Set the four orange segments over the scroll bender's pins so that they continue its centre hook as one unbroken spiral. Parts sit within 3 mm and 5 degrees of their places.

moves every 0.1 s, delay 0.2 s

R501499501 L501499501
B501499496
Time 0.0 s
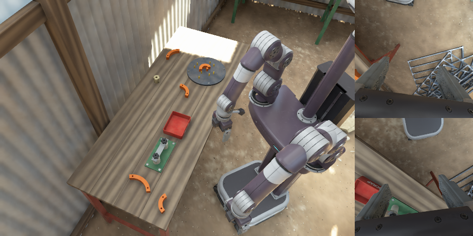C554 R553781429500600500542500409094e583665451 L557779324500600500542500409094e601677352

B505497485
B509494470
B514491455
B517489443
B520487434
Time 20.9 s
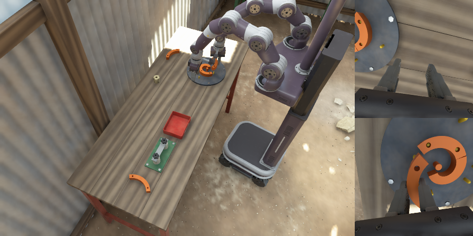C554 R566820590500600500400500509022e605705583 L527805548499600500462500408051e564693526

hold
R501502497
R502505494
R502505495
R502504498
R501504500
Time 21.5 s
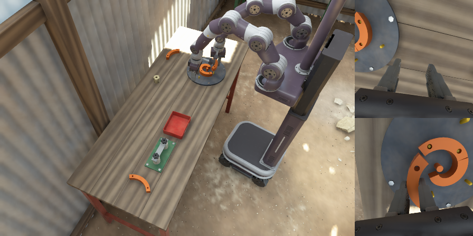C554 R566821589500600500400500509022e604705583 L527805548499600500462500408051e564693526

R501504500
R500503500
R500502499
R500504499
R501508499
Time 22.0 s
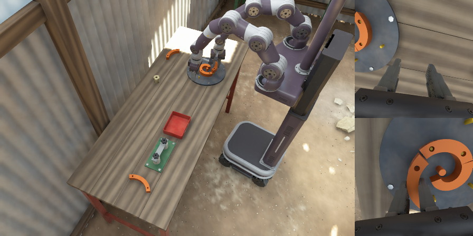C554 R566824589500600500400500509022e603708582 L527805548499600500462500408051e564693526

R501511500
R501511500
R501506500
hold
hold
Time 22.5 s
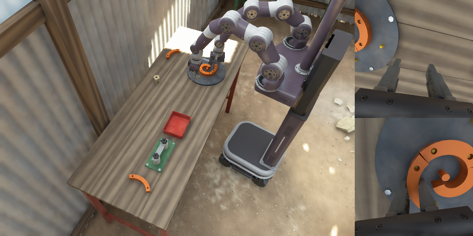C554 R566829589500600500400500509022e602712582 L527805548499600500462500408051e564693526

R501500500500500500512 L500499490500492500500
R501499500 L497499478500483500500
R501490500 L494499461500471499500
R501477500 L492499448500462499500
R502462500 L492498440500456500500
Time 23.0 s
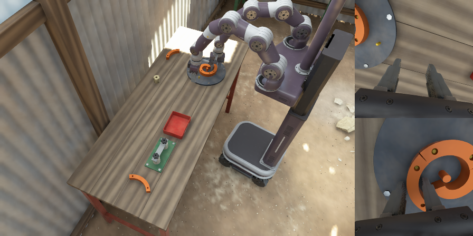C554 R566830589500600500400500509034e602713583 L526805544499600500473500404051e563692524

R503452502500498500500 L491498438499454501500
R508452515500489500500 L491499439499453500500
R515459532500479499504 L491499439499453500500
R522476547500469499500 L491499440499453500500
R526491556500462499505 L490499439499454500500
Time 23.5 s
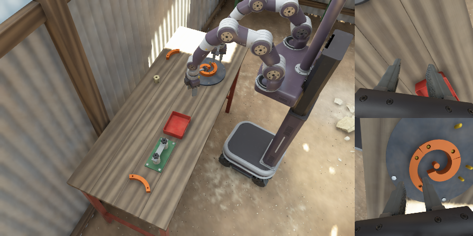C554 R567811591499600500400499502034e608697583 L520805514501600501548500412051e558690505

R528499560501459499500 L490499438499454500500
R528500561501459499500 L490499437498453501500
R528499561501459499500 L490499436498453500500
R529499561501458500505 L490499436499454500500
R529500561501458500500 L490499437499454500500
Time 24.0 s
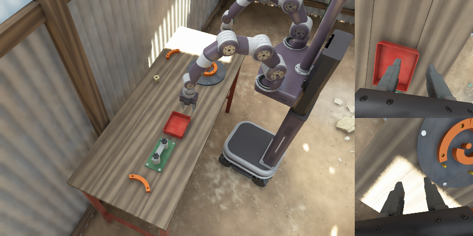C554 R579805618500600500419500441040e617692599 L515805481501600501598500479051e556692485

R529500561501458499500 L490499439498457501500
R529500561501457499500 L492499451498466500500
R529500561501456499504 L495499467499477500500
R528500560501457499500 L498499483499488501500
R526500555501460500500 L500499495
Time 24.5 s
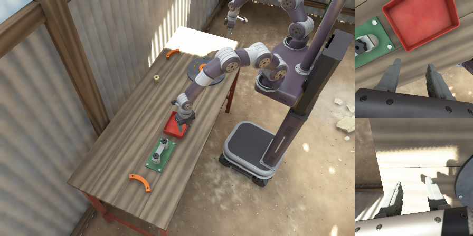C554 R593805649500600499483499402045e626696617 L509805450501600501585499553051e555699467

R521500543501469500500
R515500529501478500500
R508499515501488499500
hold
R501499500501500500500
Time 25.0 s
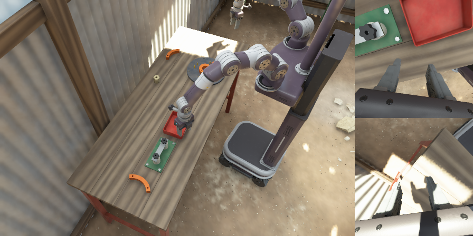C554 R604805674500600499544500410049e634703630 L508805446500600500579500561051e555700465

hold
R502500500
hold
hold
R501499500
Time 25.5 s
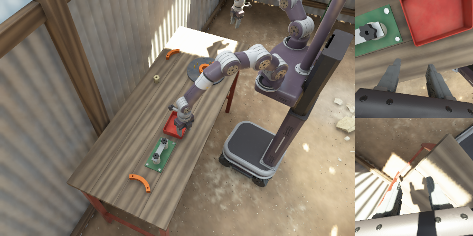C554 R604805675500600500547500412049e634703630 L508805446500600500579500561051e555700465

hold
L501499501
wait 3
B502502501
B507507505
B516515510
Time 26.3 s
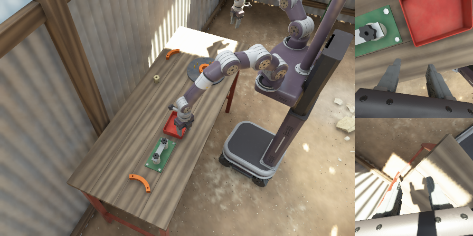C554 R604805675500600500547500412049e634703630 L508805446500600500579500561051e555700465

B524523515
B532531520
L497502498 B538537524
B542542527
B545546529
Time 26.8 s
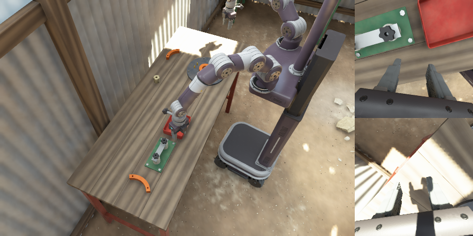C554 R586805671500600500550500414049e616704627 L499805438500600500576500564051e544700459

B548548531
B548548531
B547547531
B545545529
B541541527
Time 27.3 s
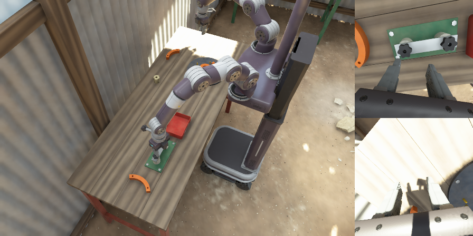C554 R536805655500600500559500420049e572703615 L475805414500600500569500572051e519700440

B536536523
B530529519
B522522514
B514514509
hold
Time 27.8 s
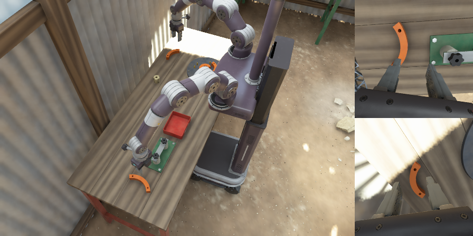C554 R496805637500600501567500425049e536703600 L458805391500600500562500578051e499700421

hold
hold
R500508500 L500506501 B501500500
R497519498 L497517500
R496532498 L495529499
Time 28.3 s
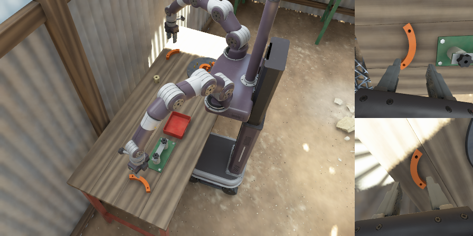C554 R490805634500600500568500426049e530703598 L456805388500600500561500579051e496699418

R497539499 L497535500
R500534499 L500529500
R501524500500500501500 L500520500
R501512500 L501510500
hold
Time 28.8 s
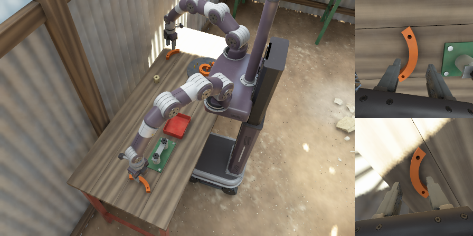C554 R488821633501600500568500426049e526715600 L453819388501600500561499579051e492711416

R500500500 L501499501
hold
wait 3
L502499499
R501500499
hold
